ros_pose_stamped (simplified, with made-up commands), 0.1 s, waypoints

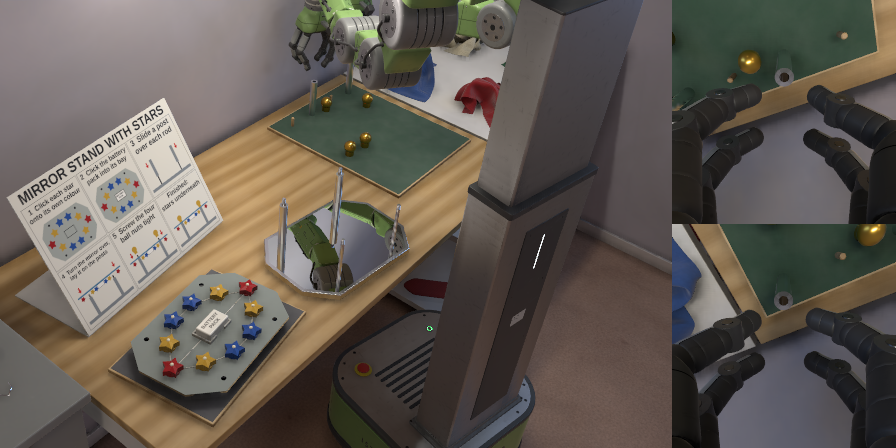R 640 -173 163, 0 1 -100, 18 98 0, 31, tips 18 -23 146, 18 24 146, -18 23 147, -18 -24 147. L 607 -16 162, 0 0 -100, 18 98 0, 31, tips 18 24 147, 18 -24 147, -18 -23 147, -18 24 146. Base. Camera -812 1207 1172, 56 -54 -64, -64 -76 8
right_pose: {position: {x: 0.6402, y: -0.1726, z: 0.1626}, orientation: {x: -0.090, y: -0.996, z: -0.003, w: 0.000}}
right_gripper: {position: 0.0307}
right_thumb: {thumb_x: 0.0182, thumb_y: -0.0231, thumb_z: 0.1463}
right_index: {index_x: 0.0184, index_y: 0.0235, index_z: 0.1464}
right_middle: {middle_x: -0.0184, middle_y: 0.0233, middle_z: 0.1467}
right_ring: {ring_x: -0.0184, ring_y: -0.0235, ring_z: 0.1466}
left_pose: {position: {x: 0.6070, y: -0.0157, z: 0.1621}, orientation: {x: 0.090, y: 0.996, z: 0.002, w: 0.001}}
left_gripper: {position: 0.0314}
left_thumb: {thumb_x: 0.0185, thumb_y: 0.0236, thumb_z: 0.1468}
left_index: {index_x: 0.0184, index_y: -0.0238, index_z: 0.1467}
left_middle: {middle_x: -0.0184, middle_y: -0.0235, middle_z: 0.1466}
left_ring: {ring_x: -0.0184, ring_y: 0.0237, ring_z: 0.1464}
base: {forward: 0.0000, left: 0.0000, turn_left: 0.000}

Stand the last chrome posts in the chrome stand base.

right_pose: {position: {x: 0.6386, y: -0.1731, z: 0.1562}, orientation: {x: -0.088, y: -0.996, z: -0.003, w: 0.002}}
right_gripper: {position: 0.0308}
right_thumb: {thumb_x: 0.0182, thumb_y: -0.0232, thumb_z: 0.1463}
right_index: {index_x: 0.0184, index_y: 0.0236, index_z: 0.1464}
right_middle: {middle_x: -0.0184, middle_y: 0.0234, middle_z: 0.1466}
right_ring: {ring_x: -0.0184, ring_y: -0.0236, ring_z: 0.1466}
left_pose: {position: {x: 0.6056, y: -0.0157, z: 0.1560}, orientation: {x: 0.091, y: 0.996, z: 0.002, w: 0.001}}
left_gripper: {position: 0.0315}
left_thumb: {thumb_x: 0.0185, thumb_y: 0.0237, thumb_z: 0.1468}
left_index: {index_x: 0.0184, index_y: -0.0239, index_z: 0.1466}
left_middle: {middle_x: -0.0184, middle_y: -0.0236, middle_z: 0.1465}
left_ring: {ring_x: -0.0184, ring_y: 0.0238, ring_z: 0.1463}
base: {forward: -0.0003, left: 0.0000, turn_left: 0.000}
